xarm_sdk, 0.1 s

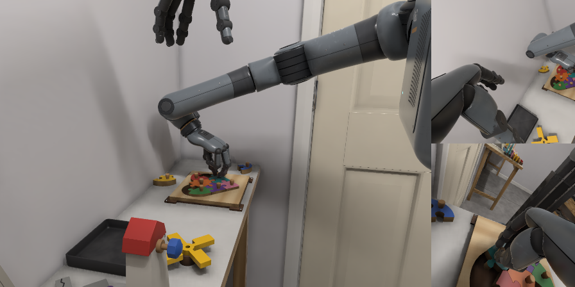R 550 -309 41, -10 -10 -99, -99 8 10, 3, tips 17 37 123, 24 56 124, 6 56 124, -13 42 58. L 450 -2 403, 0 0 -100, -96 26 0, 96, tips 17 13 122, 29 -106 123, 6 -107 125, -18 -107 121. Base. Camera 181 509 376, 41 -87 -27, -91 -42 1
right.set_servo_cartesian([550.4, -309.2, 41.2, 174.5, -6.3, -94.2])
right.set_gripper_position(27)
right.move_thumb(16.6, 36.9, 123.1)
right.move_index(24.4, 56.4, 124.0)
right.move_middle(5.6, 56.4, 123.9)
right.move_ring(-13.5, 42.0, 57.7)
left.set_servo_cartesian([450.1, -2.2, 402.5, -179.9, -0.1, -105.2])
left.set_gripper_position(850)
left.move_thumb(16.8, 12.7, 121.9)
left.move_index(29.1, -106.0, 123.5)
left.move_middle(5.6, -106.9, 124.6)
left.move_ring(-18.0, -107.0, 121.0)
base.move(0.0, 0.0, 0.0)

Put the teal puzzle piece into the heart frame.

right.set_servo_cartesian([550.5, -309.4, 40.2, 174.6, -6.3, -94.2])
right.set_gripper_position(50)
right.move_thumb(16.7, 35.0, 123.4)
right.move_index(24.4, 57.4, 124.0)
right.move_middle(5.6, 58.2, 124.1)
right.move_ring(-13.4, 42.2, 57.3)
left.set_servo_cartesian([450.1, -2.3, 402.5, -179.9, -0.1, -105.3])
